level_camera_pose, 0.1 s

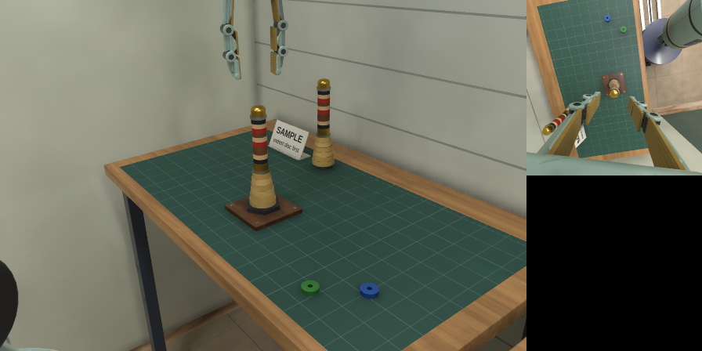R -24 206 978, 0 100 0, -95 0 -30, 70. Camera 1343, -2 42 91, 100 4 0
R494551494500600500405500470070

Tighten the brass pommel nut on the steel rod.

done
